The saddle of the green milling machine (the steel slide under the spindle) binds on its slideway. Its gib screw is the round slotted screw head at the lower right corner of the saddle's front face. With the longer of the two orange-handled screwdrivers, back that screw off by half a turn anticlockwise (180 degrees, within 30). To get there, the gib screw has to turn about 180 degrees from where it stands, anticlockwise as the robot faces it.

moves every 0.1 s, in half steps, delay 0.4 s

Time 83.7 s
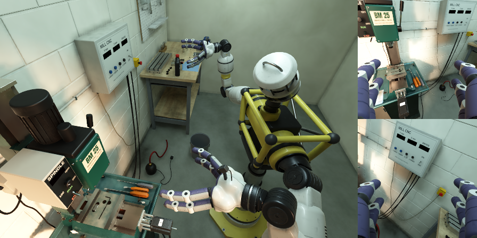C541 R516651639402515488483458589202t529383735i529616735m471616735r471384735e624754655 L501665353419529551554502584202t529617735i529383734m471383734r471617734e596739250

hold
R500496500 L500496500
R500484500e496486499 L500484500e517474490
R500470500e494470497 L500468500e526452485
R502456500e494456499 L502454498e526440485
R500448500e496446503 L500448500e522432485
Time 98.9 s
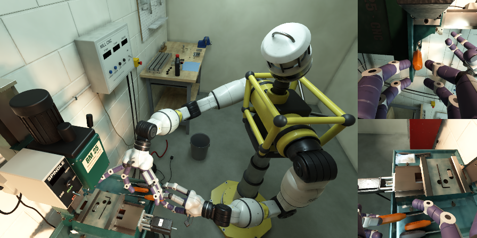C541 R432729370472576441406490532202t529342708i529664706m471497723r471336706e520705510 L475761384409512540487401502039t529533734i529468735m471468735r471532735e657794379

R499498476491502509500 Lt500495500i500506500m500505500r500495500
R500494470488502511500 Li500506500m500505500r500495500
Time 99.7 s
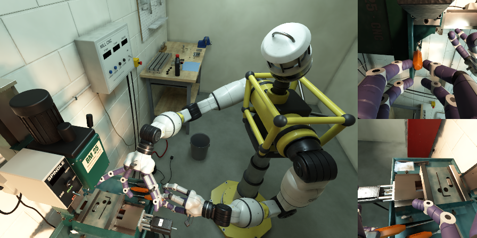C541 R432728362465568436407484534202t529342708i529664706m471497723r471336706e521709510 L475761383409513540487401502024t529525735i529475736m471477735r471523735e657794379

R498494467486502512500 Lm500505500r500494500
R500494470486502512500 Lm500506500r500494500
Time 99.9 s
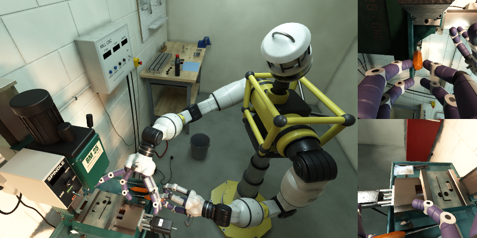C541 R432727359462564433408482535202t529342708i529664706m471497723r471336706e522711510 L475761383409513540487401502026t529526735i529475735m471480735r471520735e657794379

R500496468488502513500 Lm500506500r500494500
R498496469488502513500e506514499 Lt500494498i500509497m500508497r500492497
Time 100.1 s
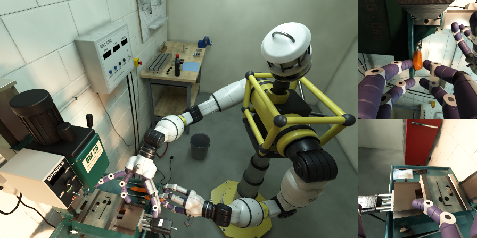C541 R431726355458559431409479537202t529342708i529664706m471497723r471336706e523714509 L475761383409512540487401502026t529526735i529475735m471483735r471517735e657794379

R499496478490500511500e499504506 Lt500482493i500526490m500523488r500477488
R499498490493500507500e497500510 Lt500471487i500541480m500538477r500462477
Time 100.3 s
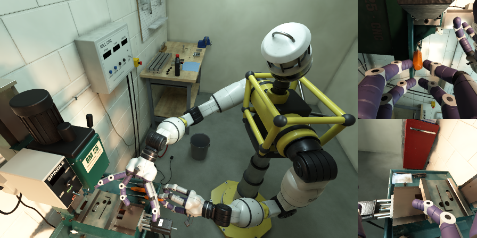C541 R431725352455554429411477538202t529342708i529664706m471497723r471336706e524716508 L475761383409513540487401502026t529526735i529475735m471486735r471514735e657794379

R499498496e497498508 Lt500469485i500545477m500541474r500458474
Re497498504 Lt500469486i500545477m500542475
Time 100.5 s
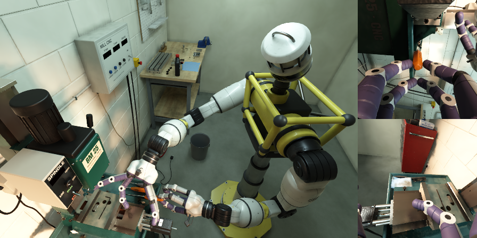C541 R431724348453550427412474540202t529342708i529664706m471497723r471336706e526718507 L475761383409513540487401502026t529526735i529475735m471488735r471511735e657794379

R500502500 Lm500541475
hold
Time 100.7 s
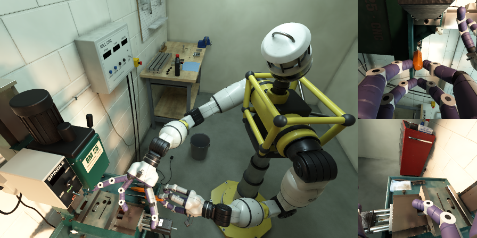C541 R431724346451547426413473541202t529342708i529664706m471497723r471336706e526719507 L475761383409513540487401502022t529524734i529477734m471490734r471510734e657794380

hold
L502496500498500502500
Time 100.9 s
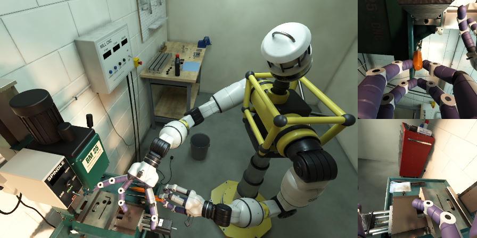C541 R430723345450545426413472541202t529342708i529664706m471497723r471336706e525718508 L475761383409513540487401502020t529523734i529477734m471491733r471509733e657794379

L504490503494500503500
L508484503489498505500
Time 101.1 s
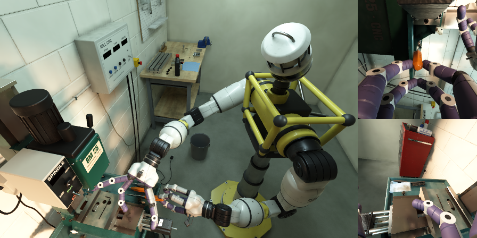C541 R430724345450545426413472541202t529342708i529664706m471497723r471336706e525718508 L475761383409513540487401502020t529523734i529477734m471491733r471509733e657794379

L510480503487498506500
L516480500481498507500
L525482497476498511500e527496492
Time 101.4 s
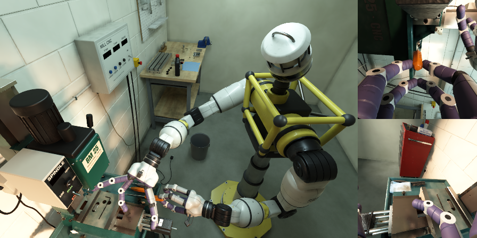C541 R430724345450545426413472541202t529342708i529664706m471497723r471336706e525718508 L476761384409512540488401503020t529523734i529477734m471491733r471509733e657794379

L535486493472500512500e543494484
L540488489470498512500e552492473
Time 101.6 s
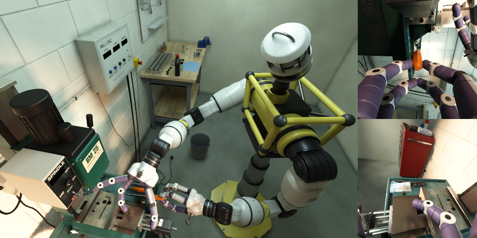C541 R430724345451545425413472541202t529342708i529664706m471497723r471336706e525718508 L476759384409513539489401508020t530523734i529477734m471491733r471509733e658794379

L540490485468498514500e555490463
L539492483468498514500e555488463
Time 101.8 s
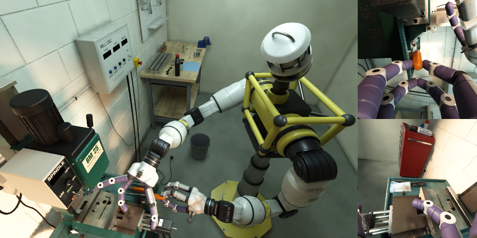C541 R430724345451545425413472541202t529342708i529664706m471497723r471336706e525718508 L478757384408514537492402516020t530523734i529477734m471491733r471509733e659794379

L539492481468500514500
L539492481470500514500
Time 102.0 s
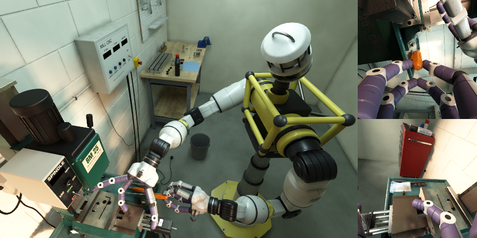C541 R430724346451545425413472541202t529342708i529664706m471497723r471336706e525718508 L481756383407514535495403523020t530523734i529477734m471491733r471509733e663793378

L539494477468498514500
L537496477468498514500
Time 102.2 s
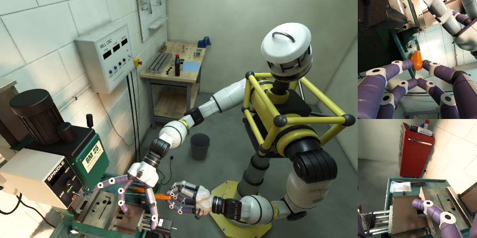C541 R430724345451545425413472541202t529342708i529664706m471497723r471336706e525718508 L487755381406514532499408538020t530523734i529477734m471491733r471509733e669792375

L530500474468498514500
L522504469468498514500
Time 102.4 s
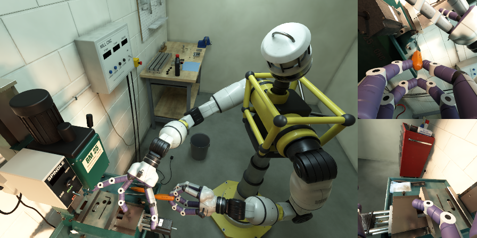C541 R430724346451545425413472541202t529342708i529664706m471497723r471336706e525718508 L491754378406513530503413549020t530523734i529477734m471491733r471509733e675791371

L509508465468498514500
L499514462470498512500
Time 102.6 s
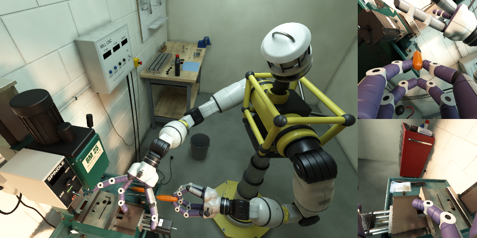C541 R431724345451545425413472541202t529342708i529664706m471497723r471336706e525718508 L495753376405513527506420560020t529523734i529477734m471491733r471509733e682789367

L493518461470498512500
L493516465474498511500
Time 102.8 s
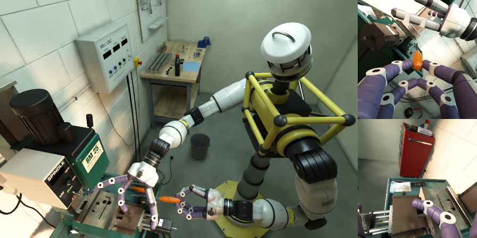C541 R430724345451545425413472541202t529342708i529664706m471497723r471336706e525718509 L498753374404512526509426567020t529523734i529477734m471491733r471509733e687787362

L491510475483498508500
L488506482489498505500
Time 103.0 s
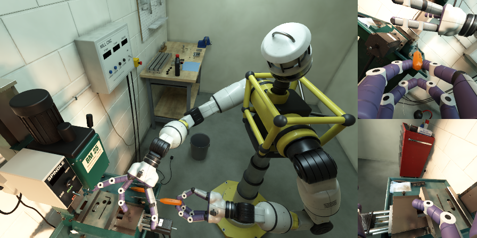C541 R430724346451545425413472541202t529342708i529664706m471497723r471336706e525718508 L499754369403510523512438578020t529523734i529477734m471491733r471509733e691785355

L489502492
L492500497
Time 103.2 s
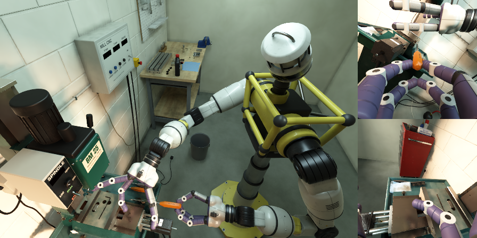C541 R430724345450545426413472541202t529342708i529664706m471497723r471336706e525718508 L498756364403509522514447584020t529523734i529477734m471491733r471509733e692784347

L498500500500498502500
hold
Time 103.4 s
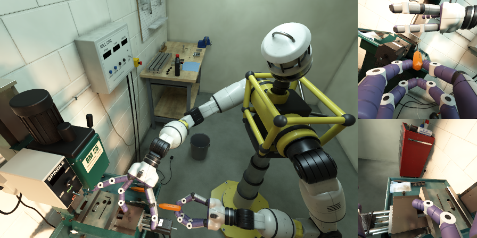C541 R430724345450545426413472541202t529342708i529664706m471497723r471336706e525718508 L497757362403508521515453587020t529523734i529477734m471491733r471509733e692782342

hold
hold
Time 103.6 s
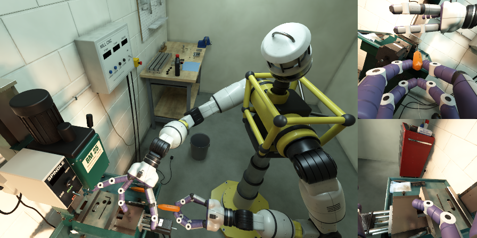C541 R430724345450545426413472541202t529342708i529664706m471497723r471336706e525718508 L496757361402508521515454587020t529523734i529477734m471491733r471509733e691783341

hold
hold
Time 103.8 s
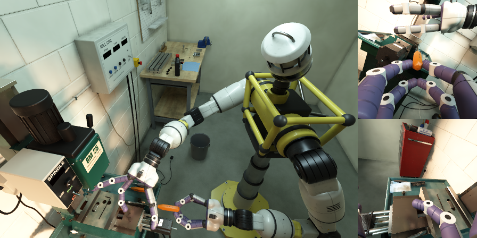C541 R430724345450545426413472541202t529342708i529664706m471497723r471336706e525718508 L495757361402507520515454588020t529523734i529477734m471491733r471509733e691783341

hold
L498500500
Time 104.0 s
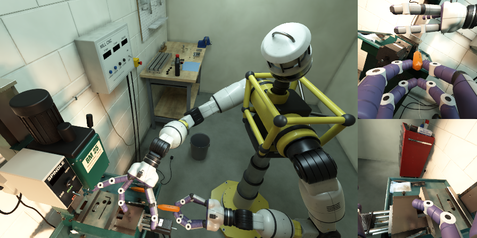C541 R430724345450545425413472541202t529342708i529664706m471497723r471336706e525718508 L496757361402507520515454588020t529523734i529477734m471491733r471509733e691783342

L496502501
L494504501
L494502501
L494500501
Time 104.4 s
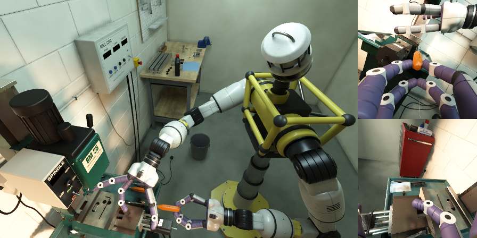C541 R430724345450545425413472541202t529342708i529664706m471497723r471336706e525718508 L496757361402507520515454588020t529523734i529477734m471491733r471509733e691783342

L494500503
L494500503
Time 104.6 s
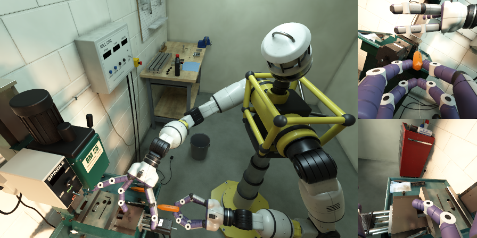C541 R430724345450545426413472541202t529342708i529664706m471497723r471336706e525718508 L495758361402507520515454588020t529523734i529477734m471491733r471509733e691783342

L494498501
L496498501
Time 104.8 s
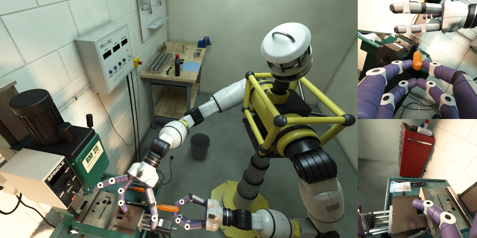C541 R430724345450545426413472541202t529342708i529664706m471497723r471336706e525718508 L494758361402507520515454588020t529523734i529477734m471491733r471509733e690784342

L496498501
L496500501
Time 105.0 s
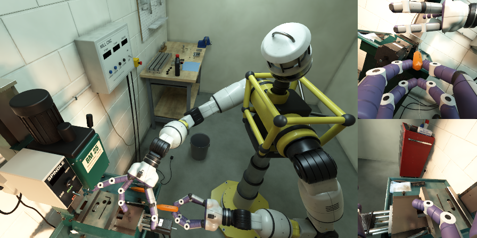C541 R430724345450545426413472541202t529342708i529664706m471497723r471336706e525718508 L493758362402507520515454588020t529523734i529477734m471491733r471509733e689784343

L496500501
L496500501
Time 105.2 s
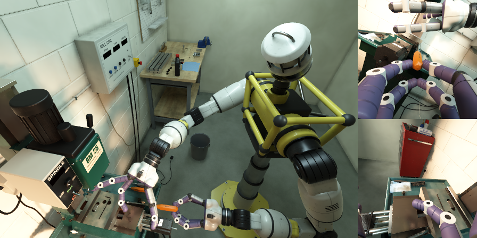C541 R430724345450545426413472541202t529342708i529664706m471497723r471336706e525718508 L493758362402507520515454588020t529523734i529477734m471491733r471509733e689784343

L496498501
L500500500
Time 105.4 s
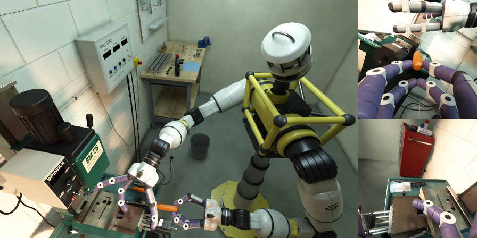C541 R430724345450545426413472541202t529342708i529664706m471497723r471336706e525718508 L492758362402507520515454588020t529523734i529477734m471491733r471509733e688785343

hold
hold
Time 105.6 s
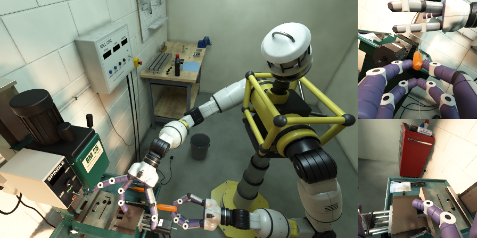C541 R430724345450545426413472541202t529342708i529664706m471497723r471336706e525718508 L492758362402507520515454587020t529523734i529477734m471491733r471509733e687785343

L500498500
hold
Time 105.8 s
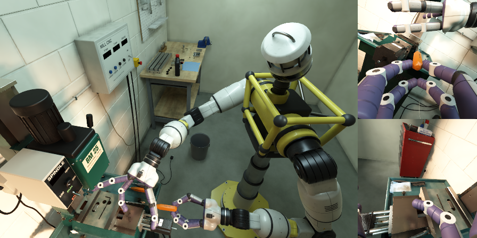C541 R431724345450545426413472541202t529342708i529664706m471497723r471336706e525718508 L492758362402507520515454587020t529523734i529477734m471491733r471509733e687785344

hold
L499496504508500499500
L499492508519500496500
L499486510529500494500
L500482512535500493500
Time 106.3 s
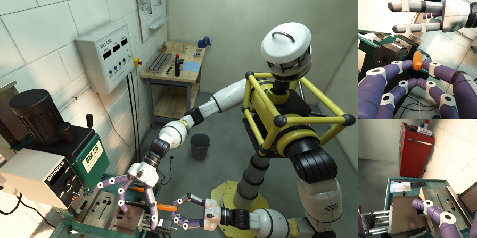C541 R430724345450545426413472541202t529342708i529664706m471497723r471336706e525718508 L492758362402507520515454587020t529523734i529477734m471491733r471509733e687785344

L500482512537500493500
L499480510540500491500
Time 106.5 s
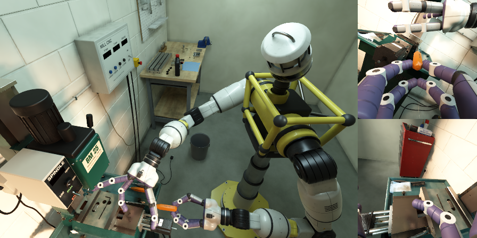C541 R430724345451545425413472541202t529342708i529664706m471497723r471336706e525718508 L492758362402507520514452586020t529523734i529477734m471491733r471509733e687785344

L499478508540500491500
L499478508537500493500
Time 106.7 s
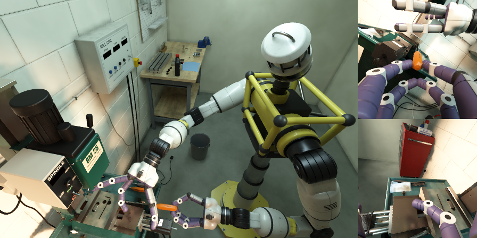C541 R431724345451545425413472541202t529342708i529664706m471497723r471336706e525718508 L492757363403508521513443581020t529523734i529477734m471491733r471509733e686786348

L497478506537500493500
L497478504537500493500
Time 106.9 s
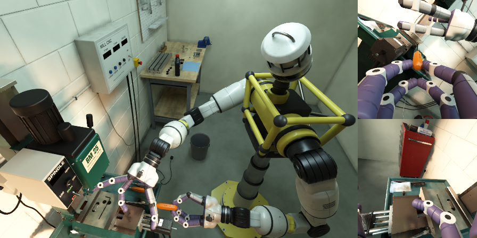C541 R430724345451545425413472541202t529342708i529664706m471497723r471336706e525718508 L493755364403508522511432572020t529523734i529477734m471491733r471509733e685787354

L498476502540500491500
L498476502540500491500
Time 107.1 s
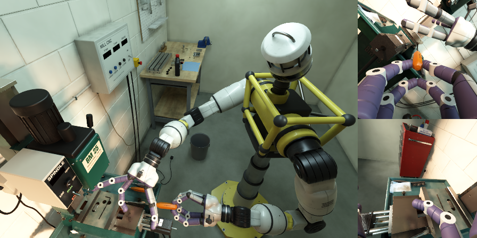C541 R430724345450545425413472541202t529342708i529664706m471497723r471336706e525718508 L493753365403508523508422561020t529523734i529477734m471491733r471509733e684788359

L496476499540498491500
L496476497539498493500
